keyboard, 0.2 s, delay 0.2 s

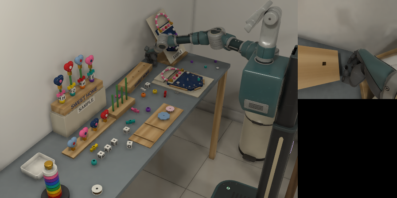R 13 1147 2026, 0 100 0, -55 0 84, 12, tips 17 28 106, 18 66 108, 7 43 74, -10 40 66, -22 39 60. Base. Camera 1155, 0 57 82, 100 0 0

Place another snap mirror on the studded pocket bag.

> f1
